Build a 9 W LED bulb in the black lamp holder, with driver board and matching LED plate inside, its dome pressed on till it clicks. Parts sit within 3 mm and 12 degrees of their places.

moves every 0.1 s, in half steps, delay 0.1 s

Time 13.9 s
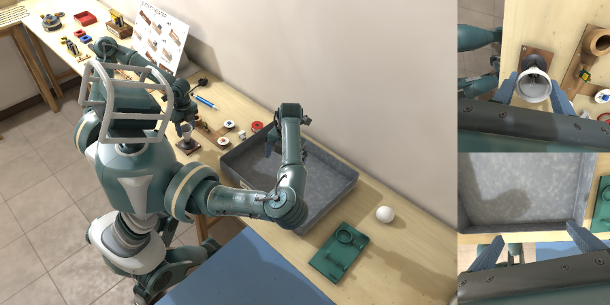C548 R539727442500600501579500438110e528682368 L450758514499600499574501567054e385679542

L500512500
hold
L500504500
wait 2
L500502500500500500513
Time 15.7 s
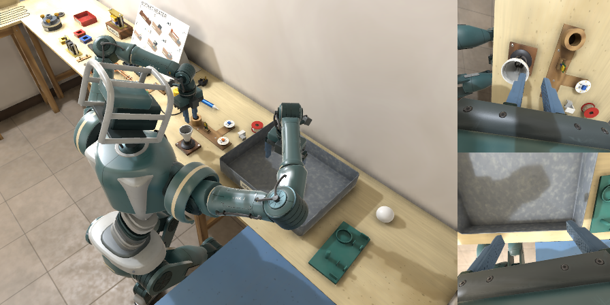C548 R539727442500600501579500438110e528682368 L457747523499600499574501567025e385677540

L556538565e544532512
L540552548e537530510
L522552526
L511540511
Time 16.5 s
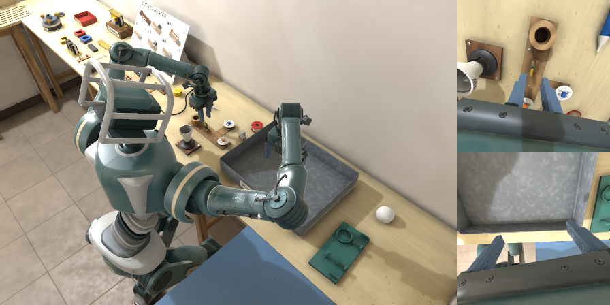C548 R539727442500600501579500438110e528682368 L468760536500600500575500567025e396685543

L500500500
hold
hold
hold
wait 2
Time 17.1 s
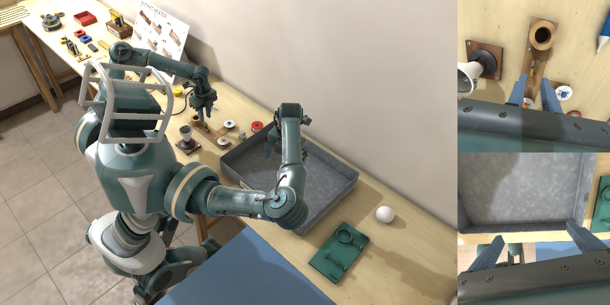C548 R539727442500600501579500438110e528682368 L468760536500600500575500567025e396685543

L499518498500500500497
L499534498500498500500
L499540498
L500534500
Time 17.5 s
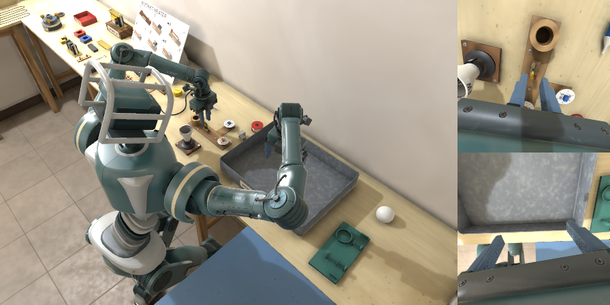C548 R539727442500600501579500438110e528682368 L468764536500600500574500567022e397687544

L500520500
hold
L500500500500500500497
hold
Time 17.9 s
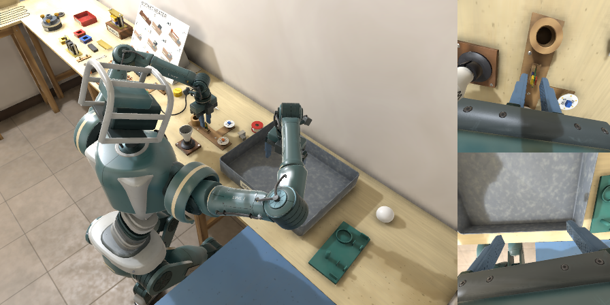C548 R539727442500600501579500438110e528682368 L468768536500600500574500567022e398689544

L500500500500500500497
hold
L500500500500500500497
hold
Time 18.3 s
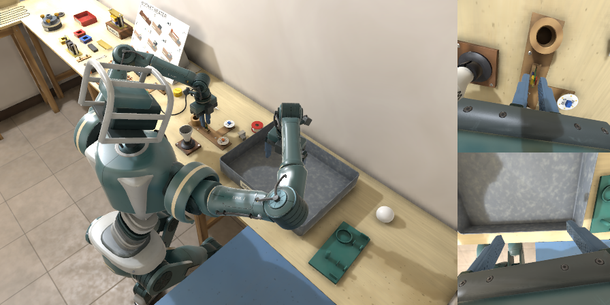C548 R539727442500600501579500438110e528682368 L468768536500600500574500567014e398689544

L500500500500500500497
hold
L500500500500500500497
hold
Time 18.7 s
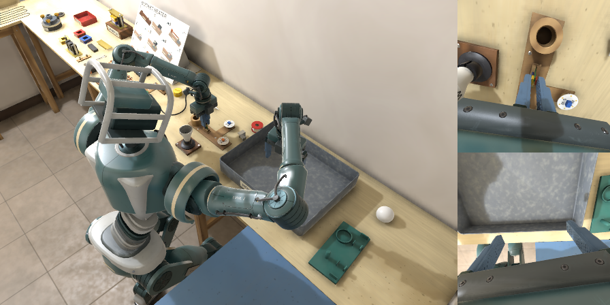C548 R539727442500600501579500438110e528682368 L468768536500600500574500567010e398689544

hold
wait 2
L500484500
L498466501
L497440497
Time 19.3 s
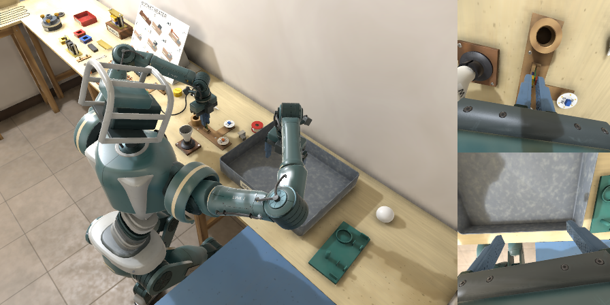C548 R539727442500600501579500438110e528682368 L468766536500600500574500567009e397688544

L492422492
L482414477e473456483
L469418463e464454481
L453432446e455458482
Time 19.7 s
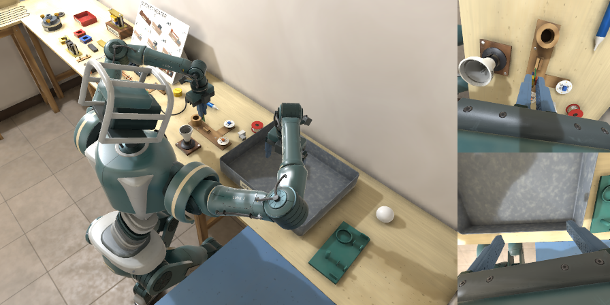C548 R539727442500600501579500438110e528682368 L465750532500600500574500567009e393682542

L444454435
L441476432
L446494438
L462514455
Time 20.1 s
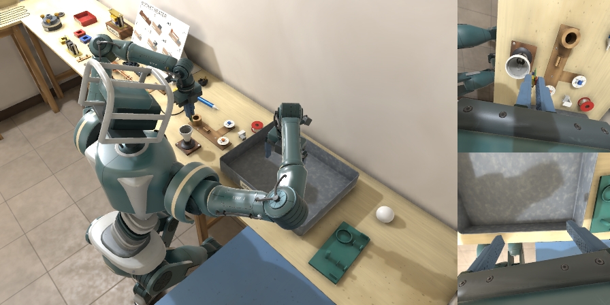C548 R539727442500600501579500438110e528682368 L454741519500600500574500567009e383675539

L478530473
L491538489e503504503
L498532496
L500518500
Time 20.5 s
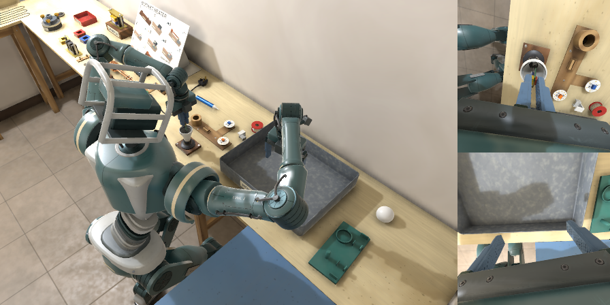C548 R539727442500600501579500438110e528682368 L450747514500600500574500567009e381675539

hold
hold
hold
L502502499499500503500
L502506499496500506500
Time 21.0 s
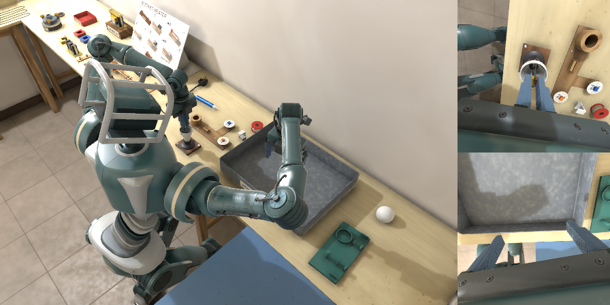C548 R539727442500600501579500438110e528682368 L450748514500600499574500567009e381675540

L502510499493500505500
L500510500
L498510501
L500512500
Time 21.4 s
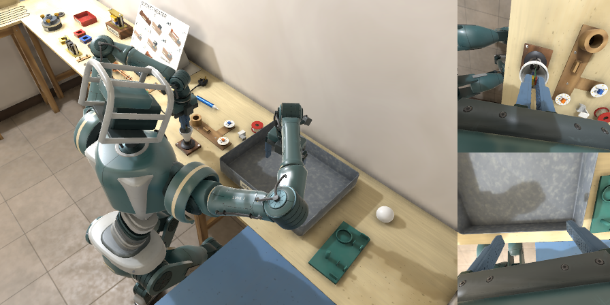C548 R539727442500600501579500438110e528682368 L450750514497600496574505567009e383677540

L500512500
L500512500
L500510500
L500510500
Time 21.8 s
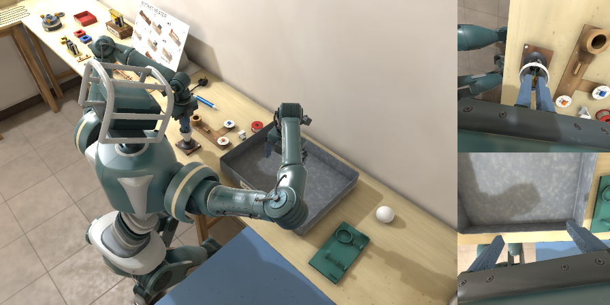C548 R539727442500600501579500438110e528682368 L450753514497600496574505567009e383677541

L500510500
L500512500
L500512500
L500510500
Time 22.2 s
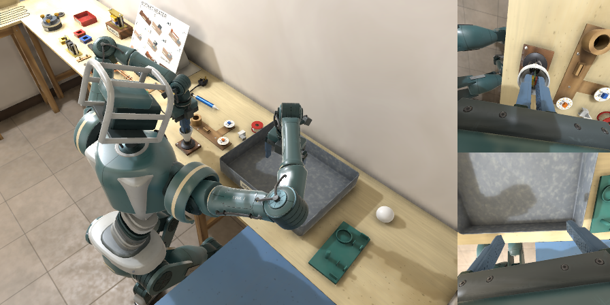C548 R539727442500600501579500438110e528682368 L450755514497600496574505567009e384678541

L500510500
L500510500
L500512500
L499512498
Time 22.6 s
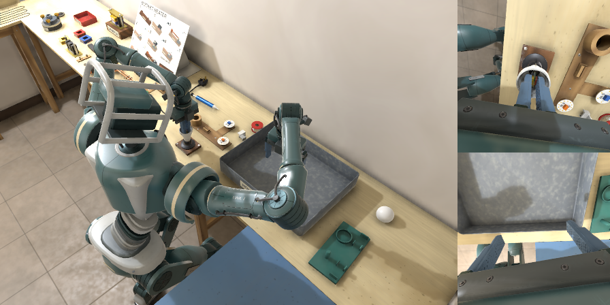C548 R539727442500600501579500438110e528682368 L450757514497600497574504567009e385679542

L499508498
L500504500
hold
hold
L500502500501500502506
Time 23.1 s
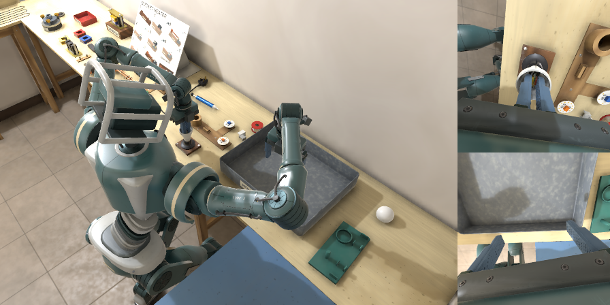C548 R539727441500600501579500438110e528682368 L450758514497600497574504567009e385680542

L500500500
hold
L500498500
hold
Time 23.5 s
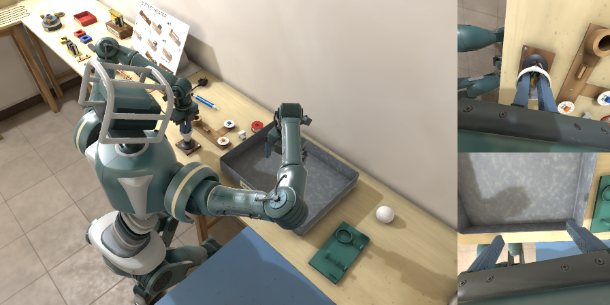C548 R539727442500600501579500438110e528682368 L450758514496600497574505567015e386680542

hold
hold
L500484500
L500468500500500500511
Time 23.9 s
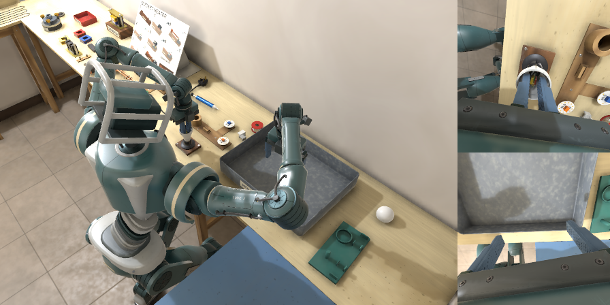C548 R539727442500600501579500438110e528682368 L450758514496600497574505567015e386679542

L506458499e493482490
L518458501499502498500e503482488
L542470502499508498500
L566488502502514499500
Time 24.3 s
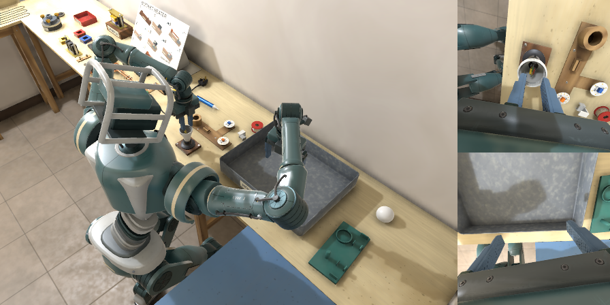C548 R539727442500600501579500438110e528682368 L452750514497600497575504566026e385676540

L587506504502516499500
L600518505501518497500
L602532505500518496500
L597542502501518497500
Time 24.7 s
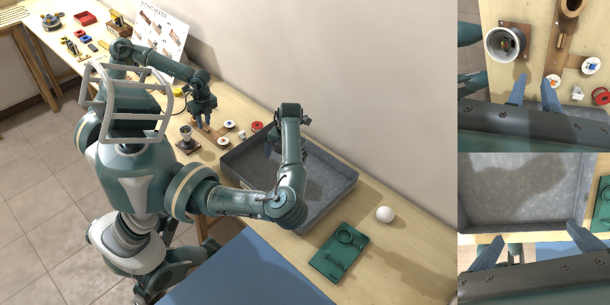C548 R539727442501600501579500438110e528682368 L471751515498600498582503557026e400678538

L580554503503518497500e574534484
L558560504503518497500e555532487
L532552504503514497500
L513538501501508497500
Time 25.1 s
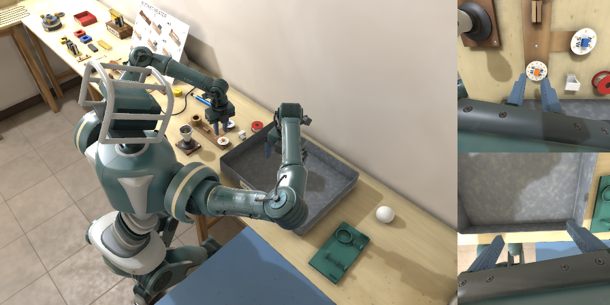C548 R539727442500600501579500438110e528682368 L486762515499600500589501546026e416686535

L504520500
L500508500
hold
hold
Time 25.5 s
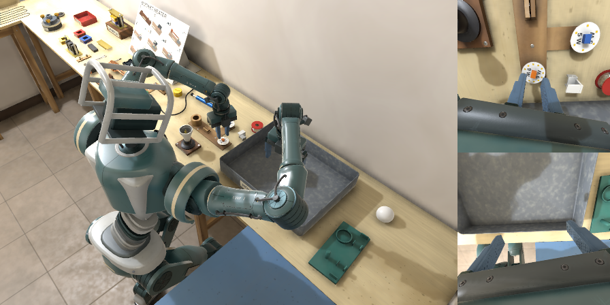C548 R539727442500600501579500438110e528682368 L487766515500600500590500544026e418689535

L499514503500500500497
L499528503
L498534501500500500497
L500528500
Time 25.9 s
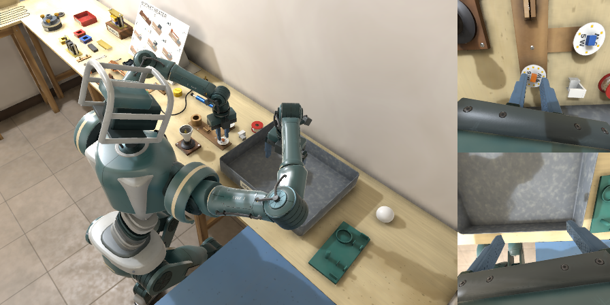C548 R539727442500600501579500438110e528682368 L487770516500600500590500544021e419690536

L499516498
L500506500
hold
L500500500500500500497
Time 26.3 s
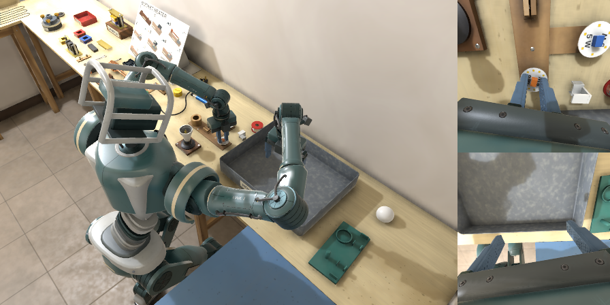C548 R539727442500600501579500438110e528682368 L487773516500600500590500544021e419692536

hold
L500498500500500500497
hold
L500500500500500500497
